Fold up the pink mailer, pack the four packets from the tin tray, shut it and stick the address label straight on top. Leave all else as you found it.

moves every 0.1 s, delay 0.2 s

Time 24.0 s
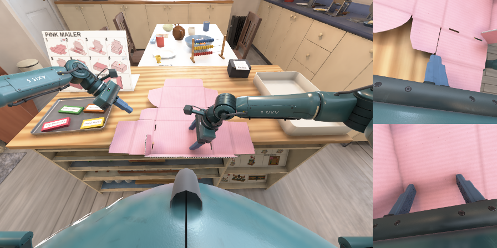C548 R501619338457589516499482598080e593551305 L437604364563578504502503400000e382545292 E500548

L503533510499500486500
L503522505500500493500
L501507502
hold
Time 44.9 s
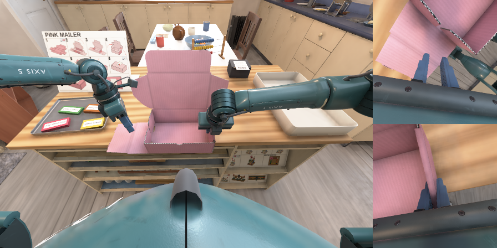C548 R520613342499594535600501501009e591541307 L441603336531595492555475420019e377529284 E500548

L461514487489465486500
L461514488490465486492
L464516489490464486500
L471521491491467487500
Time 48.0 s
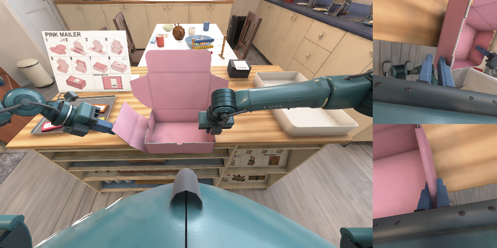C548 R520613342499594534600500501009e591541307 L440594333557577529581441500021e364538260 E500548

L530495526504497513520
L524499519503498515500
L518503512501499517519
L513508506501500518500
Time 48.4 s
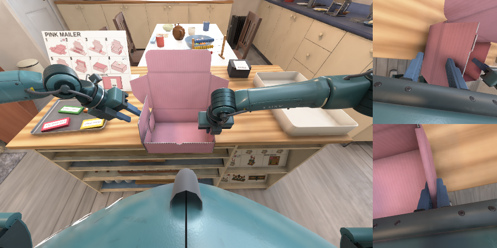C548 R520613342499594534600500501009e591541307 L454591344540585534590457500050e374529281 E500548

L512510503501500518519
L510513501500500518500
L509514501500500517508
L508516500500499515500
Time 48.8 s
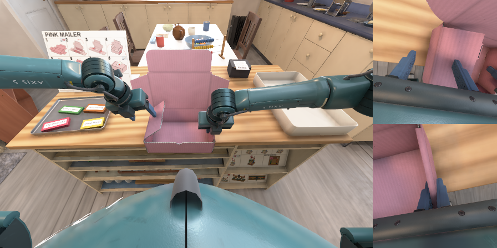C548 R520613343500594535600500500009e591541307 L459595345515593534599484500077e388522294 E500548

L506518500500500511494
L504519499500500505500
L502519499500500501485
L500520499
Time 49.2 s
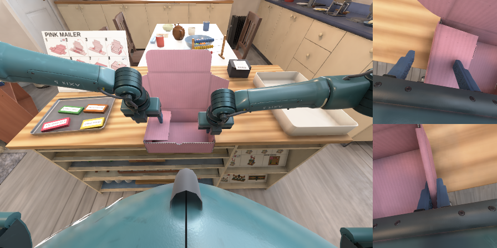C548 R520613342500594535600500501009e591541307 L462602346500594535600500501074e398522303 E500548

L497520499499500500487
L496518499e503506503
L494516499499500501489
L494513499
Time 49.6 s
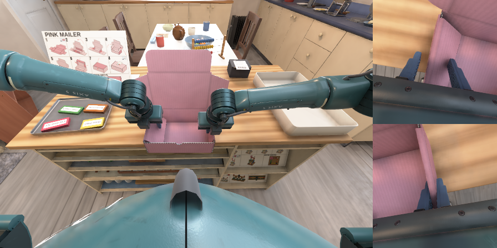C548 R520613342500594535600500501009e591541307 L462610345500594535600499501052e399525304 E500548

L494510500500500500489
L495507500
L496504500500500500478
L497502500
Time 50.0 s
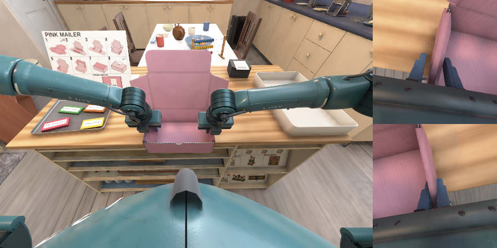C548 R520613342499594535600500501009e591541307 L460613345500594535600500500033e399527304 E500548

L494500500499499501500
L494500500499499502491
L496500501500500502493
L497500501500500502495
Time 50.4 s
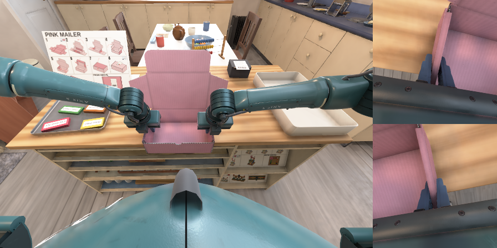C548 R520613342499594535600501501009e591541307 L460613345501594534600498500011e398527304 E500548

L497500501500500502495
hold
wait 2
R502500500499500499515 L498500500500500501515
hold
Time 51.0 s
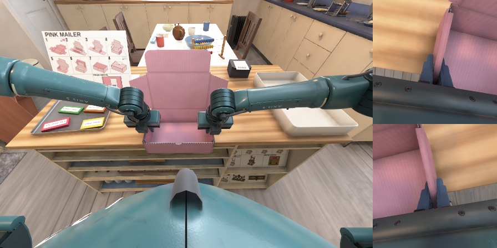C548 R520613342499594535600501501009e591541307 L460613345501594534600499500009e398527304 E500548

hold
L499499500
R500499500500500500508 L499498500500500501508
R500493500 L499493500
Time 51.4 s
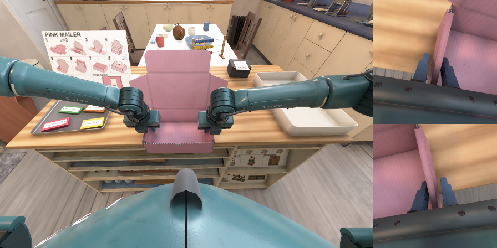C548 R520613342500594534600500501024e591541307 L460613345501594534600499500024e398527303 E500548

R500485499 L500485500
R501472498 L500473499
R501461497 L499461497
R503451496498501502500e507474493 L497449494500499500500e493473485
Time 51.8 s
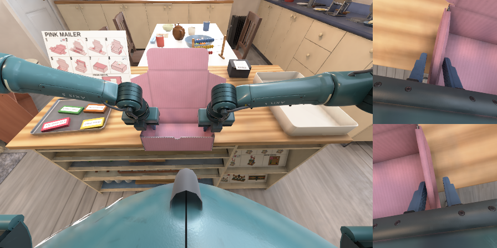C548 R520608342499594534600500501032e591540307 L459608345500594534600500500032e397526303 E500548

R506445496496504504500e512472489 L495445491500496500515
R509443499492507507500 L491461490499485500500
R511446503488511510500 L487484491499474500526
R513455510484515515500 L482497494499468500500
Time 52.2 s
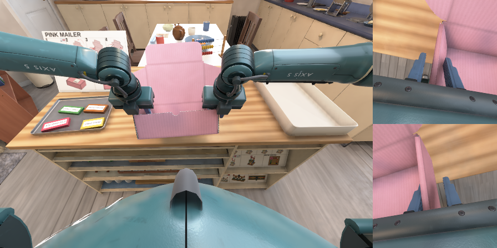C548 R522583341495596528600507496032e596528302 L457586342498594534599499510046e393514296 E500548

R516466514480519519500 L472504497498465501500
R520470515478522520496 L447515508496460503500
R500500500500500500500 L500500500500500500500e500500500
R505507498510493492495
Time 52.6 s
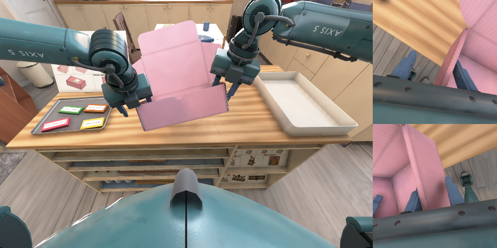C548 R521570343476597506593525474042e598527301 L457581341496595532589489544072e393512295 E500548

hold
hold
hold
hold
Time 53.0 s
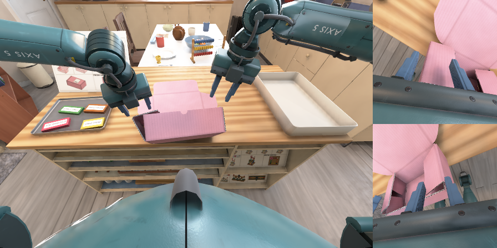C548 R522571342480598509595522479039e598527301 L457581340496594533592490538061e393512294 E500548

hold
hold
hold
hold
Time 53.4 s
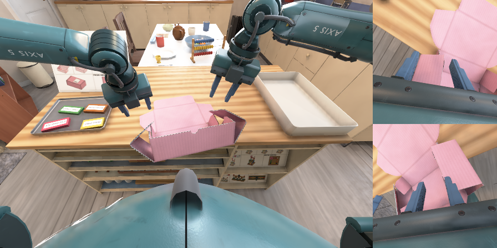C548 R522571342479597509595522478039e598527301 L457581340495594532592491539061e393512295 E500548

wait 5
R504500505503484499507 L511496492498516497496
R508501509505467498514 L521492484495532494493
R510501511505462498500 L524490482495537493500
R511501511505461498511 L525490483495538493496
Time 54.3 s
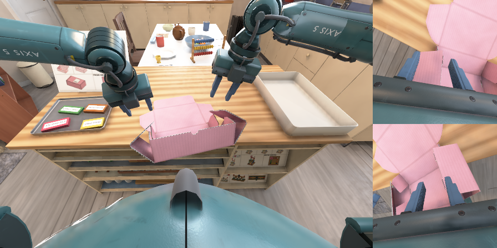C548 R523571344479597509598521495044e598528301 L460580337503595531597489524054e392512294 E500548

R511502511506461498500 L525490482495538494500e497505500
R510502511506461499507 L525489482495537493497
R510501510506461498500 L525489482495537493500
R510501511506461498507e497500502 L525491481495538493496
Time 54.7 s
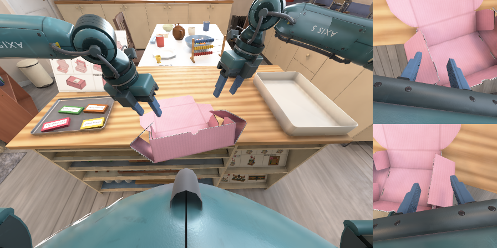C548 R529572349478598504579515559066e598531301 L473575329528595513590479462047e389517293 E500548

R510501511506461498500 L525492480495538493500
R511501511506461498506 L525491480495538493497
R510502511506462498500 L524491480495538493500
R509501510505464498500 L522492482495535494500e524508519
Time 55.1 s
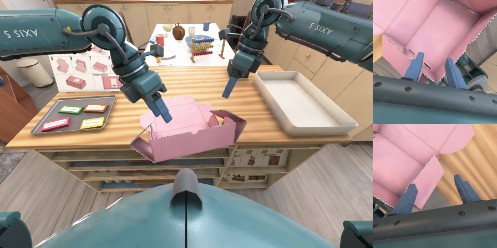C548 R533572354481598501532505594080e597532302 L484570320537592488553468421040e394521300 E500548

R506501506503477499500 L514495489497522496500e517503512
L505499496
R500500500
hold
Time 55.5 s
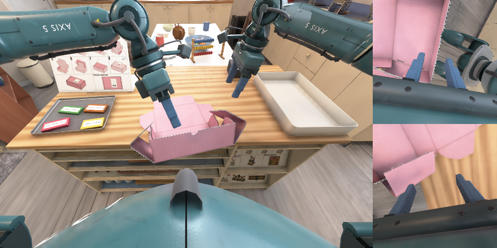C548 R536573357482598500498500600080e596533303 L490569315535589471522462410040e401524305 E500548

hold
hold
L502513494500500500497
L504527489501500500492
L504531487
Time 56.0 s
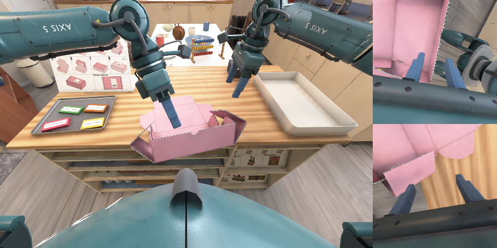C548 R536573357482598500499500600080e596533303 L490571314535589472522462410037e401525305 E500548

L503527489500500500478
L502518493
L501508497
L500502499
